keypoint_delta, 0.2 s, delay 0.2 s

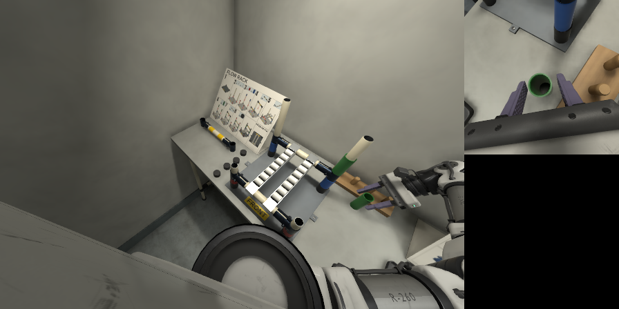R 500 554 242, -61 79 2, 4 0 100, 54. Base. Camera 621, 0 77 64, 100 0 0

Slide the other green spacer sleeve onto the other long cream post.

R500500500502500531499500469 B500500500
